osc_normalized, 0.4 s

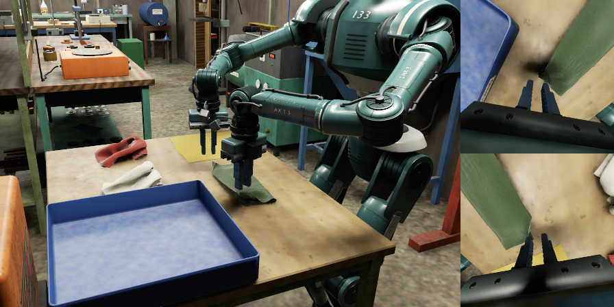R 469 -128 67, 0 -1 -100, 97 -25 0, 18. L 468 115 69, 0 0 -100, -94 -34 0, 18. Base. Camera 873 958 518, -37 -85 -37, -92 40 2

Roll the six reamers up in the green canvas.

[-0.016, 0.033, -0.009, 0.000, 0.000, 0.047, 0.98, -0.008, -0.032, -0.010, 0.000, 0.001, -0.054, 0.96, 0.000, 0.000, 0.000]
